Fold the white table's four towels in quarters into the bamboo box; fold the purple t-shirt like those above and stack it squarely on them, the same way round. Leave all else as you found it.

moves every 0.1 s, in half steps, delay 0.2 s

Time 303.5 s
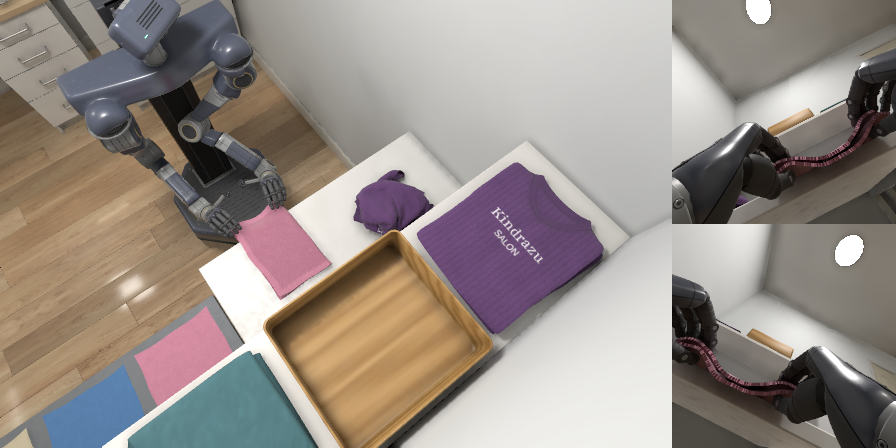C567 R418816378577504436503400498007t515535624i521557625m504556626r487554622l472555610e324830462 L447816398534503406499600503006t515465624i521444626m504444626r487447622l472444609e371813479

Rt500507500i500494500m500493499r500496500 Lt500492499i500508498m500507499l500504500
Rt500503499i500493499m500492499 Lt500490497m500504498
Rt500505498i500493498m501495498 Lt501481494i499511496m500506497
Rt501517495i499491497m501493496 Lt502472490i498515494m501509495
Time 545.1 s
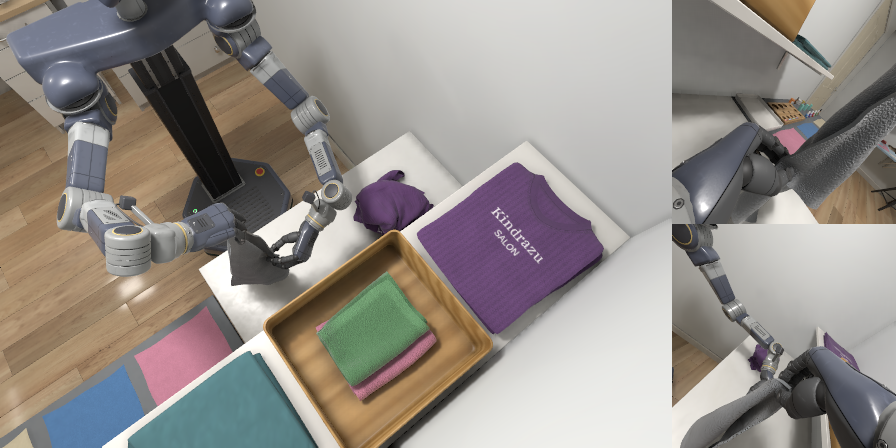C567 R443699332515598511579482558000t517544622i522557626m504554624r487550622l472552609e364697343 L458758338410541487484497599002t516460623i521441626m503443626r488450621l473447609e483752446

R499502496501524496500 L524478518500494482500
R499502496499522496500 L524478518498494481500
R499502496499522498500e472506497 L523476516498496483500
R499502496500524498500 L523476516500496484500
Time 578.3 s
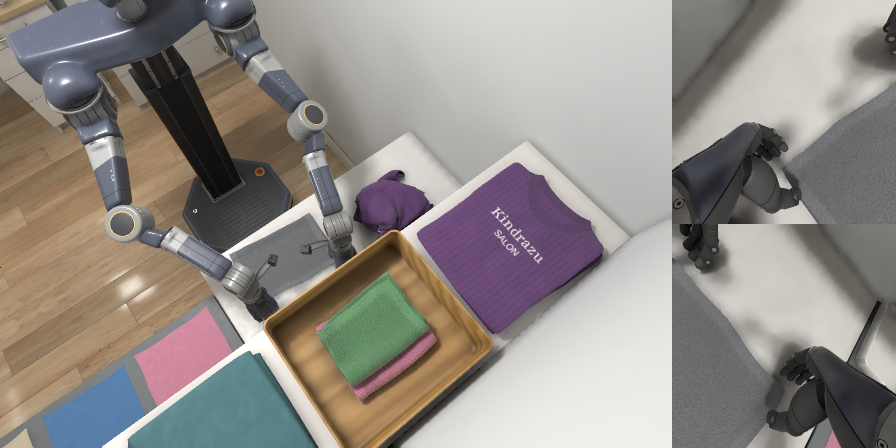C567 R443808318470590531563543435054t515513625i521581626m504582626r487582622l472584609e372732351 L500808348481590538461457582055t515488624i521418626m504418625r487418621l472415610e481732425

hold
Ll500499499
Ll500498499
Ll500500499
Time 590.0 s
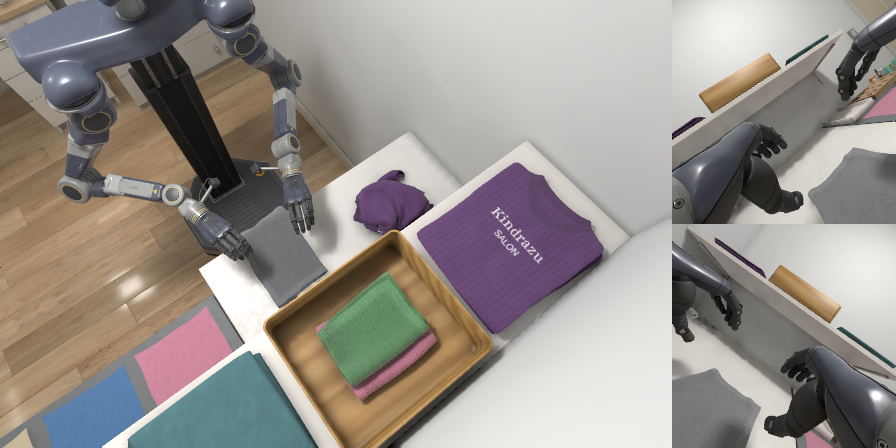C567 R432781350553572456555431453066t515506625i521587626m504587626r488588622l473587610e312766397 L472780368516572433485569571065t515493625i521413626m504413625r487412622l473413610e462770499

Le548476497
Le551472494
Le556468491
Le561462488
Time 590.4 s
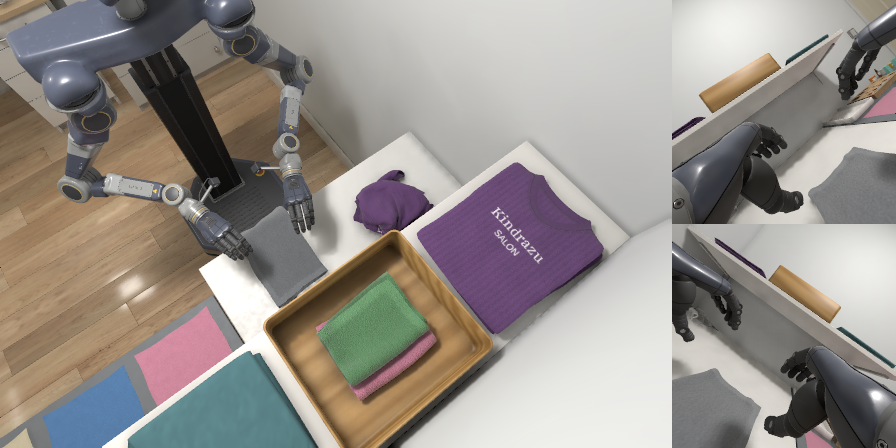C567 R431781351553572456555431453066t515506625i521587626m504587626r488588622l473587610e312766397 L472780368516572433485569571065t515493625i521413626m504413625r487412622l473413610e472764498

Le564454481
R498498500497500495500t500499500i500502500m500502500r500502500l499504499 L499498506496498501500t500502500i500499500m500499500r500498500l499496499e539470491
R497496497489500487500e497508528 L499496512484496498500e474514520
R494494499482502479500t500498500i500502500m500502500r500502500l499505498e497506528 L498496518475494494500t500503500i500498500m500498500r501498500l499495499e436540536
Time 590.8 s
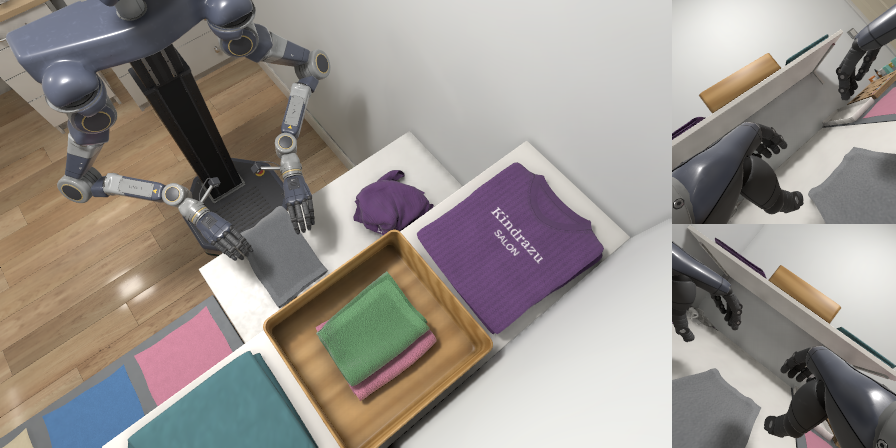C567 R432781350553572456555431453066t515506625i521587626m504587626r488588622l473587610e312766397 L472780368516572432485570570065t515493625i521413626m504413625r487412622l473413610e483757496

R495498503481502477500l500503499e496500509 L495496519471494493500m500498500e450528527
R498500501481500477500t500498500i500502500m500502500r500502500l500503499e496490476 L494496517469496492500t501502500i500498500m500497500r500498500l500497499e483508512
R498498500481498477500e498484450 L494496515469496492500m500498500
R500496498479500476500t500497500i500503500m500503500r500503500l500503499 L493498513469496492500t500502500i500497500m500498500r500498500l500497499
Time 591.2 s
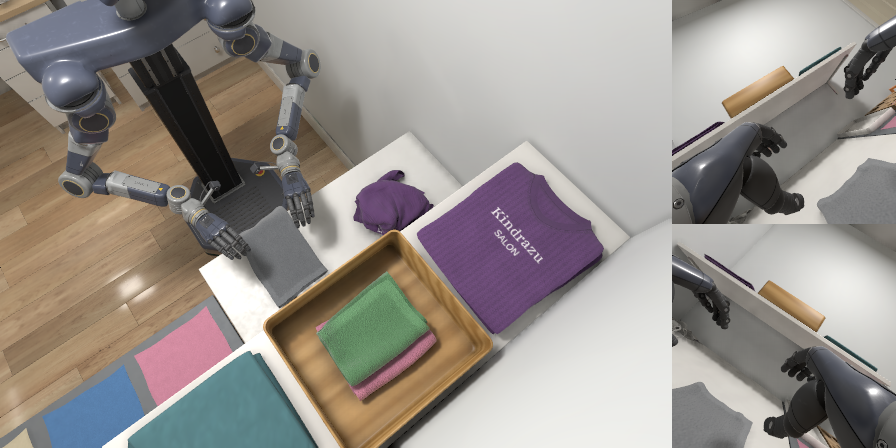C567 R431780350563557447543418462070t515504625i521589626m504589626r487590622l473590609e311766402 L472779371523557421486582555070t515496625i521411626m504411625r488410622l472410609e475762501

R498496500479500476500r500502500 L493498513469496492500
R497496503480500474500t500497500i500502500m500502500r500502500l500502499 L494496515471496493500t500503500i500498500m500498500r500498500l500498499
R498498501480500474500 L494498515471496493500
R500500502481500477500i500502500m500502500r500502500 L493502513471496493500t500502500i500498500m500498500r500498500l500498499
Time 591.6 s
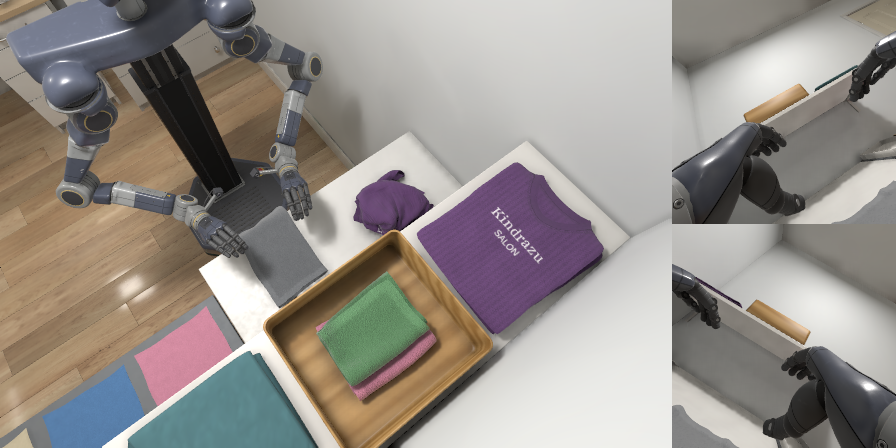C567 R431778349572536440527407476076t515502625i521592626m504592626r487593622l472594607e312764393 L471778374528536411490593534075t515498625i521408626m504408625r488408622l472406608e477761500

R500502502482500479500 L494502509473496493500e479522476
R498502501485502484500t500499500l499503499 L497500505479496495500r500498500
R498502501490502489500 L497500505486496497500m500499500
R498500501496500493500 L497500505492498498500
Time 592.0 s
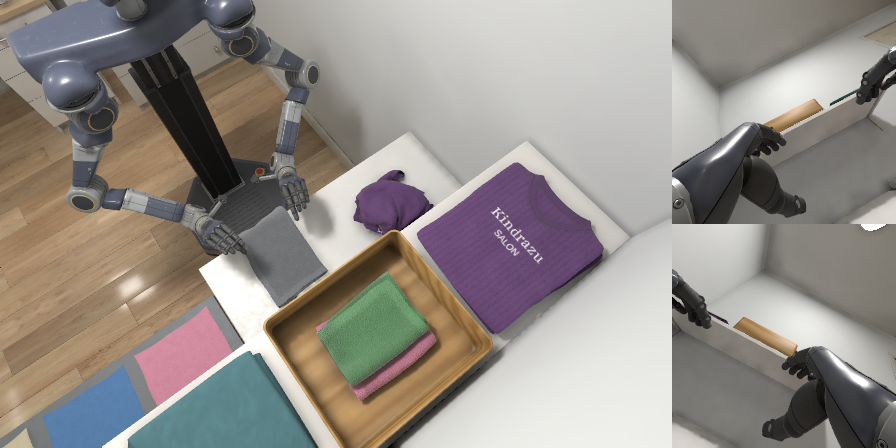C567 R431778349576515437510401489079t515500625i522594626m504594626r487594622l473593608e318766390 L470778376532515406494599514079t515500625i521406626m504406625r488406622l473407608e475764495

R500500502 L499500504496500499500
hold
hold
hold
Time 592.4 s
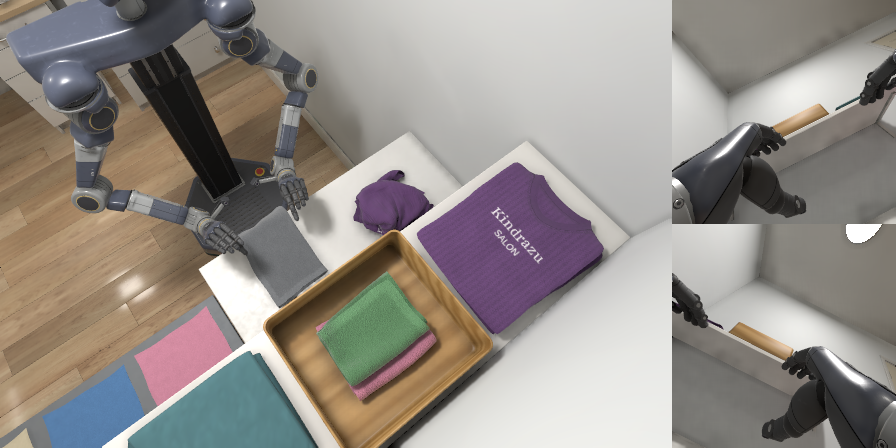C567 R431778349576509436505400492080t514499625i522594626m504594626r487595622l472596607e321768390 L470777376533509406496600508080t515500625i521406626m504406625r487405622l473407608e473766493

hold
L498498500
L500500498
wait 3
B495500500
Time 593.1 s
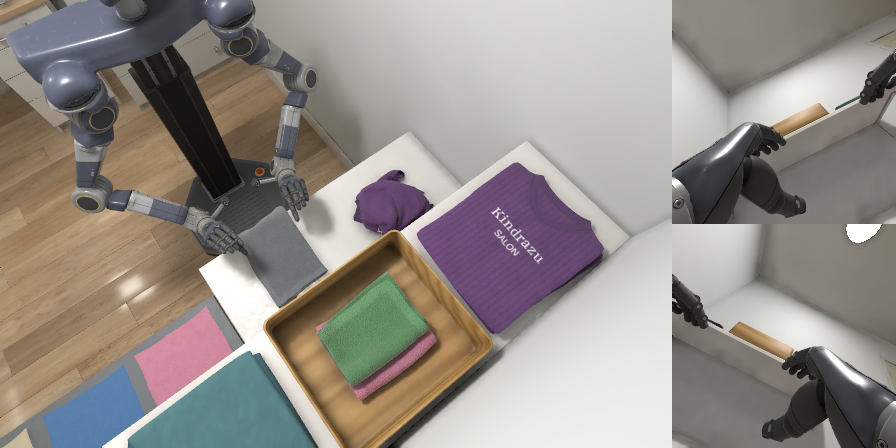C567 R431778349576509436505400492080t514499625i522594626m504594626r487595622l472596607e321768390 L470778376533509406496600508080t515500625i521406626m504406625r487405622l473407608e473766493

B483500500
R497496505498500500500 B467500500
B455500499
B447500499
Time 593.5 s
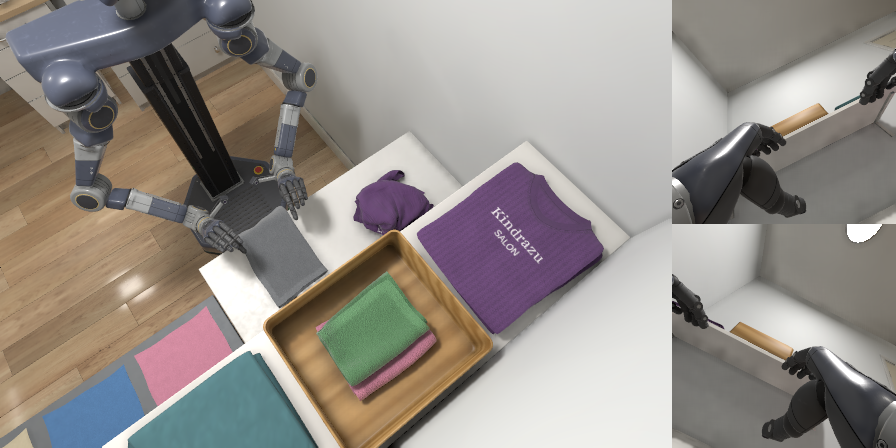C567 R428779354576510436506401492080t514499625i522594626m504594626r487595622l472596607e316768396 L467778381533510406495600509079t515500625i521406626m504406625r487405622l473407608e469766499

B443500500
B445500500
R503502497 B453500499
B464500499
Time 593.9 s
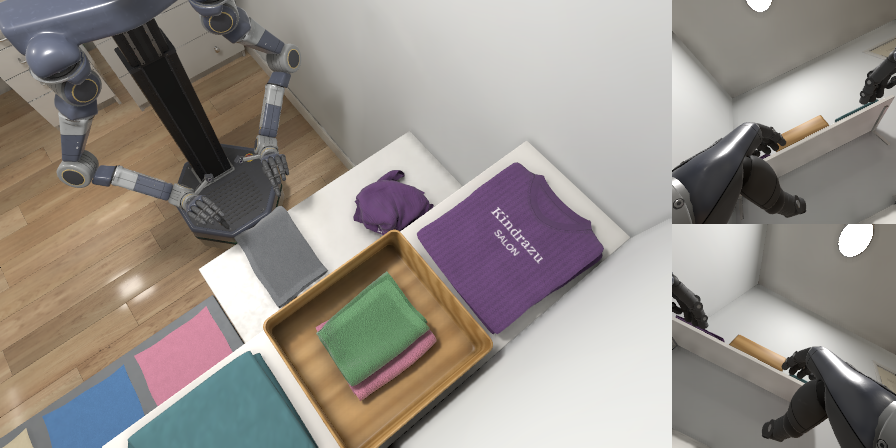C567 R413777376576509436505400493080t514499625i522594626m504594626r487595622l472596607e303768416 L452777402533509406496600508080t515500625i521406626m504406625r487405622l473407608e455766518

B477500500
hold
L503502495
hold
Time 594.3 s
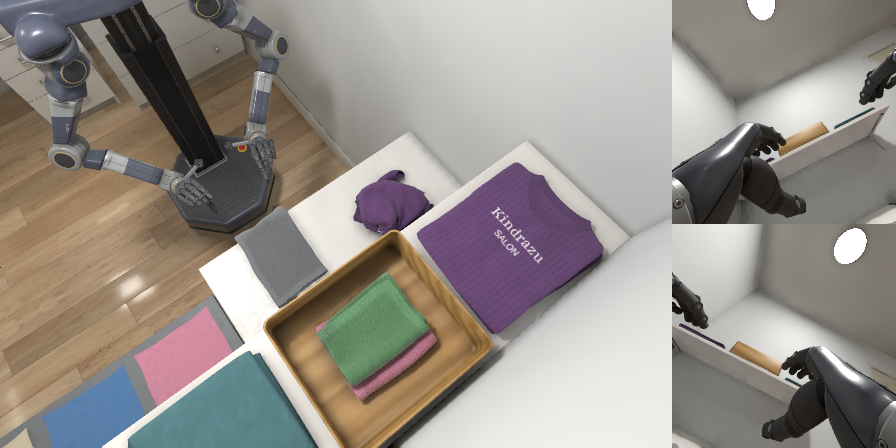C567 R406777385576508436505400493080t514499625i522594626m504594626r487595622l472596607e296768425 L445777412533509406496600508080t515500625i521406626m504406625r487405622l473407608e448766527

hold
hold
hold
hold
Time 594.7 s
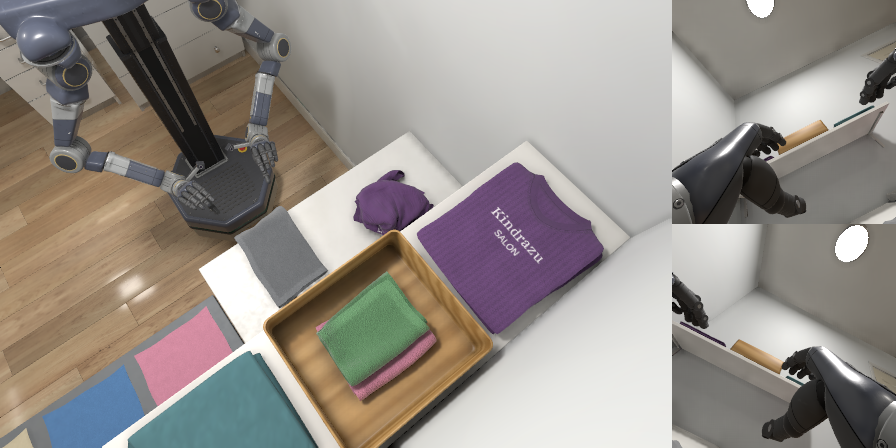C567 R407778383576509436505400492080t514499625i522594626m504594626r487595622l472596607e297768424 L446778410533509406495600508080t515500625i521406626m504406625r487405622l473407608e449766527

hold
hold
hold
hold
